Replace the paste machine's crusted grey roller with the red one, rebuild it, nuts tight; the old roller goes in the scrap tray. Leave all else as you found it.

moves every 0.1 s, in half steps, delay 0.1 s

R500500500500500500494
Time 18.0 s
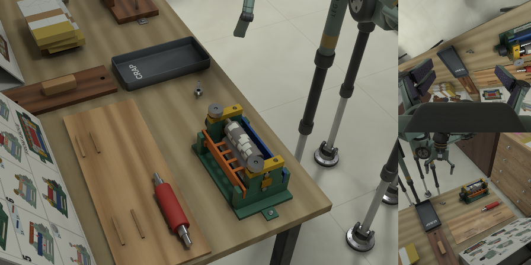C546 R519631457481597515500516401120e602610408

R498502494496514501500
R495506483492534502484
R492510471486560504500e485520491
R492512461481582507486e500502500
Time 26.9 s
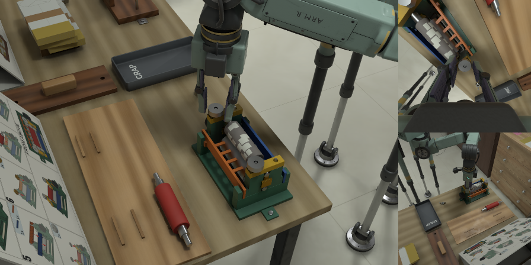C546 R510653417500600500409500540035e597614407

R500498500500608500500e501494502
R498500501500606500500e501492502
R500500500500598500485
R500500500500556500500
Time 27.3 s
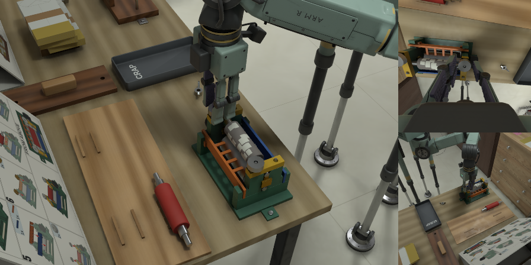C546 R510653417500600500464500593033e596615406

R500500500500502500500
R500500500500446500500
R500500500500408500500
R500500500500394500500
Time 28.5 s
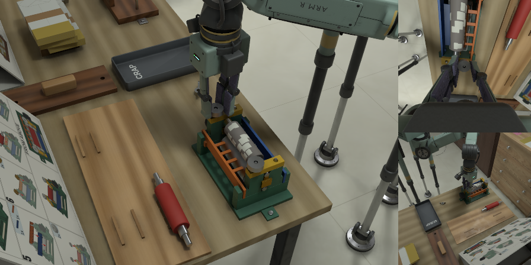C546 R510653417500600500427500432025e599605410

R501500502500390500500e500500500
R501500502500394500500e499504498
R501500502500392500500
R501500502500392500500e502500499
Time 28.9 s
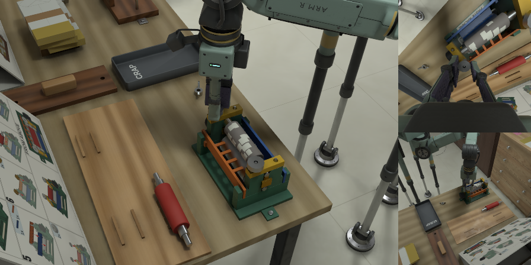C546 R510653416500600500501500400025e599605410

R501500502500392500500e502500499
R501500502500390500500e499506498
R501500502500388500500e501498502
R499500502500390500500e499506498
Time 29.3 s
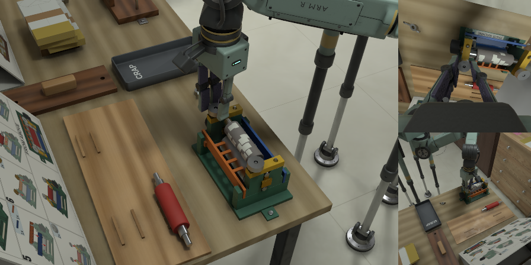C546 R510653417500600500575500433025e599605410

R498500501500392500500e500500500
R498500501500390500500e499506496
R498500501500392500500e500500500
R498500501500392500500e499506498
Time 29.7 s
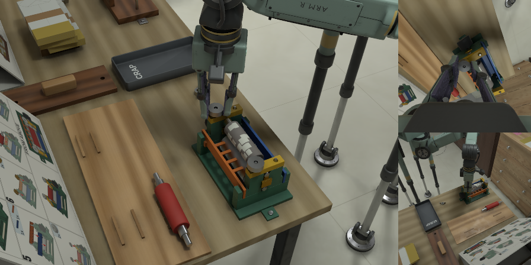C546 R510653417500600500600500509025e599605410

R498500501498390501500e501498502
R498500501498392501500
R500500500500398500500e503492503
R499500498501438502500e500512494
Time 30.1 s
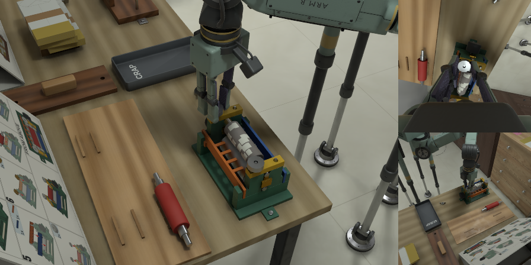C546 R510653417500600500562500578025e599604411

R499500498500478500500
hold
hold
R500500500500508500510
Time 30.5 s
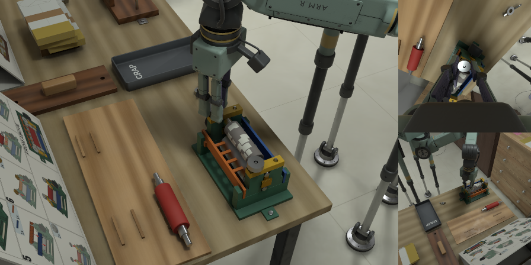C546 R510653417500600500554500584025e599605410

R500500500500522500509
R499500498500558500500
R499500498500592500500
R499500498500606500500e494538485
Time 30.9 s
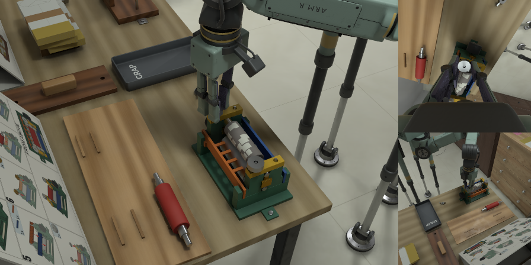C546 R510653417500600500583500556025e598608409

R498500501500608500500
R498500501500612500500
R500500500500610500500e499506498
R502500499500608500500
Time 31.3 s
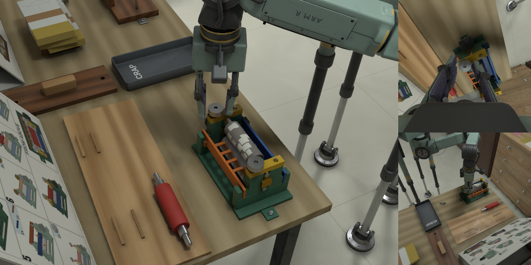C546 R510653417500600500597500476034e597614407

R500500500500610500500e500500500
R500500500500610500500e500500500
R500500500500610500500e500502500
R500500500500608500500e501494502
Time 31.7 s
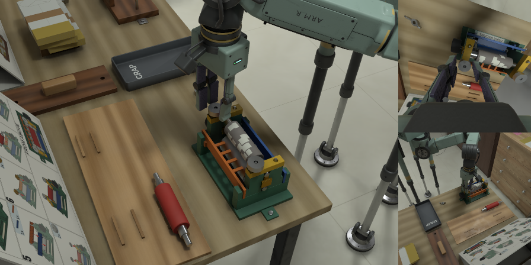C546 R510653417500600500548500412034e597614407

R500500500500608500500
R500500500500608500500e502496501
R500502500500608500500
R500498500500608500500e498504499
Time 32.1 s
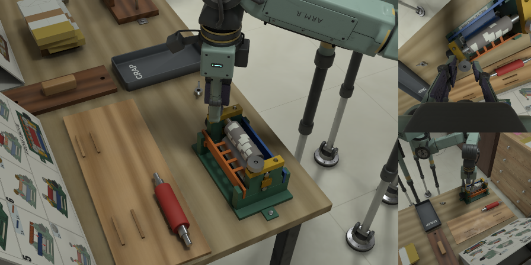C546 R510653417500600500469500405034e597614407

R500500500500610500500e501494502
R500500500500608500500
R500500500500610500500e501494502
R500500500500612500500
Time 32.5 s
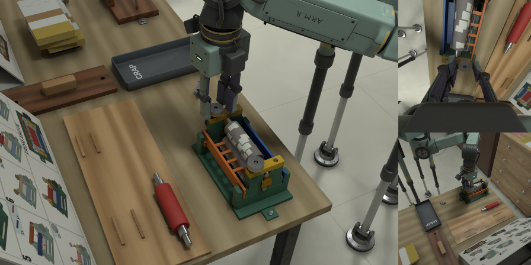C546 R510653417500600500408500460034e597614407

R500500500500608500500e500498500
R500500500500608500500e501494502
R500500500500608500500
R500500500500610500500e500500500
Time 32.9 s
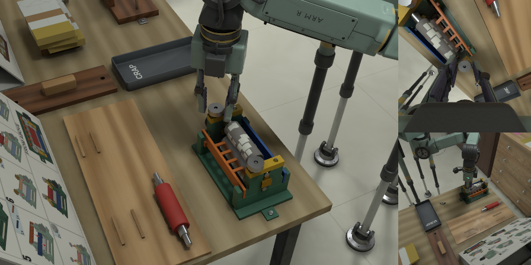C546 R510653417500600500408500539034e596615407

R500502500500612500500
R500498500498610501500e497512497
R500500500500600500486e501494502
R500500500499556498500
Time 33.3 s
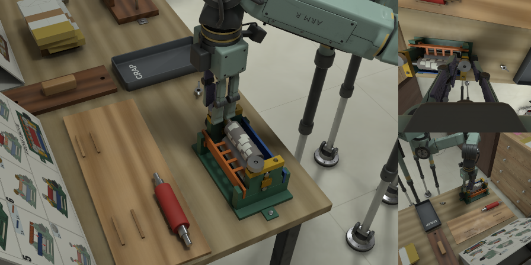C546 R510653417500600500465500594034e596615407

R500500500500500500500e503484505
R500500500500448500500
R500500500500408500500
R500500500500392500500
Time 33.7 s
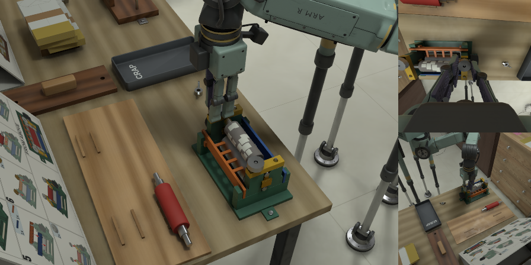C546 R510653417500600500438500578025e598610408

R499500498500392500500
R499500498500390500500e504478509
R499500498500390500500e503488505
R500500500498388501500e500500500
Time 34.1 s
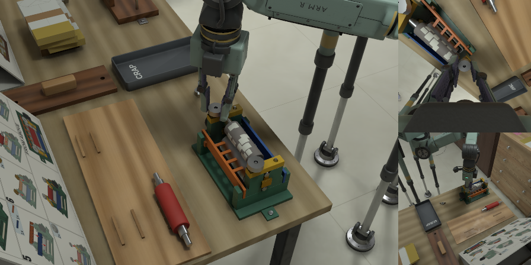C546 R510653417500600500400500508025e599605410

R502500499498392501500e502500499
R502500499500392500500e499502498
R502500499500388500500e500500500
R502500499500390500500e503494503
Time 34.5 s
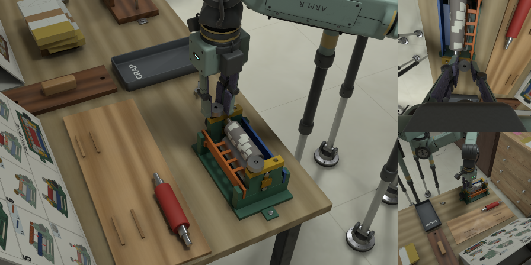C546 R509653417500600500427500432025e598606410

R502500499500392500500e502498501
R502500499500390500500e502500499
R502500501500392500500e501504498
R502500501500390500500e502500499
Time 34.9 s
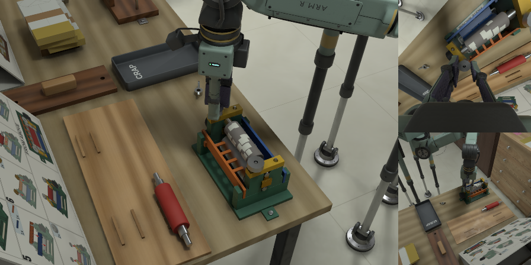C546 R509653417500600500500500400025e599605410

R502500501500390500500e502502499
R501500502500392500500e500500500
R501500502500392500500e499504498
R501500502500390500500e500500500
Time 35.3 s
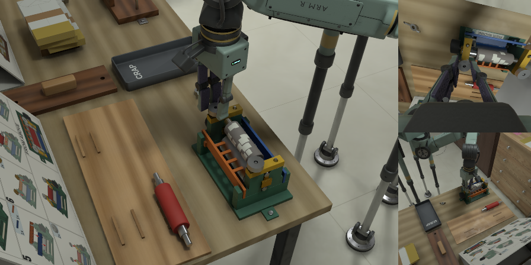C546 R510653416500600500574500432025e599606410

R501500502500390500500e499504498
R501500502500394500500
R501500502500392500500e498500501
R501500502500390500500
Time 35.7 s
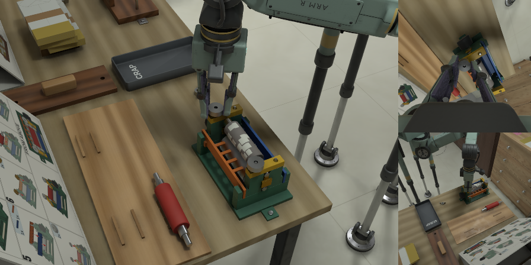C546 R510653417500600499600500508025e599605410

R499500502501390502500e499506498
R498500501501392502500e501504498
R498500501501398502500
R498500501500438500500
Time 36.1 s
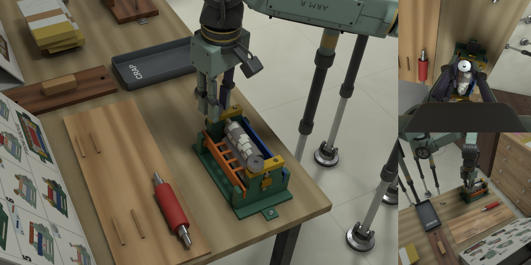C546 R510653417500600500562500578025e599603411

R498500501500478500500
hold
hold
R498500501500510500510
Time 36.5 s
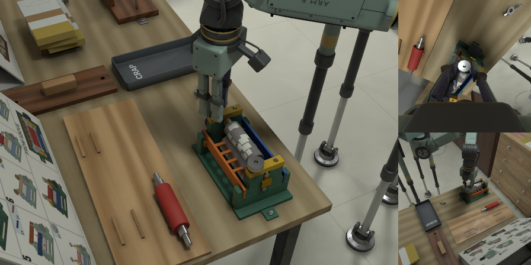C546 R510653417500600500554500584025e599602412

R498500501500524500500
R500500500500556500500
R502500499500590500500
R500500500500606500500e494542483
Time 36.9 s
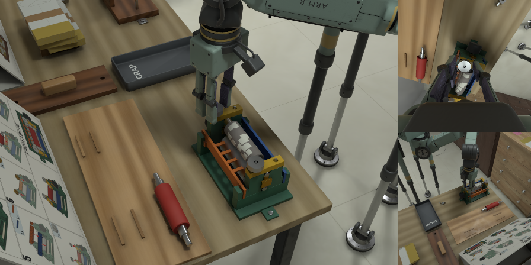C546 R510653417500600500584500555035e599606410

R500500500500608500500
R500500500500608500500
R500500500500610500500
R500502500500608500500e495508497
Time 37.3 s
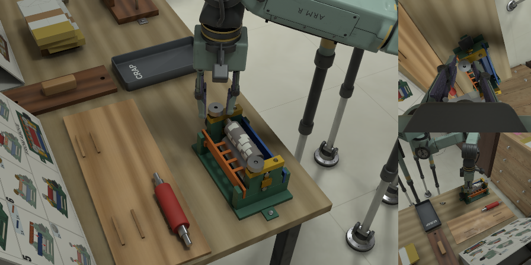C546 R510653417500600500597500477035e597614407

R500500500500610500500
R500500500500608500500e500498500
R499500498500610500500e501494502
R500500500500610500500
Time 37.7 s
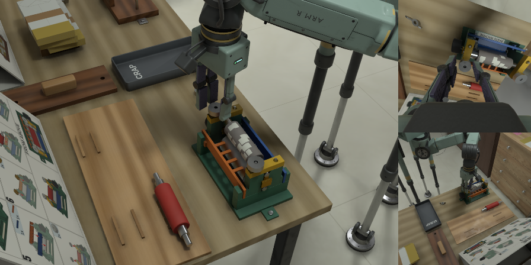C546 R510653417500600500548500412035e597614407

R500500500500608500500e500500500
R500502500500608500500
R500500500498608501500e501496502
R500500500500610500500e501494502
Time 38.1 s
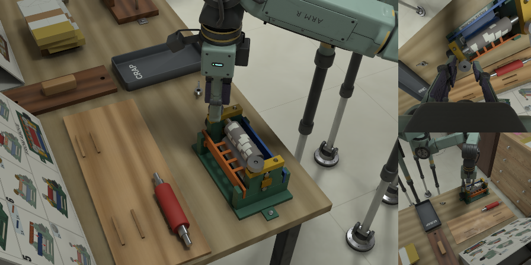C546 R510653417500600500468500405035e597615407

R500498500500610500500e500498500
R500500500500608500500e501494502
R500502500500608500500
R500500500500610500500e501496502
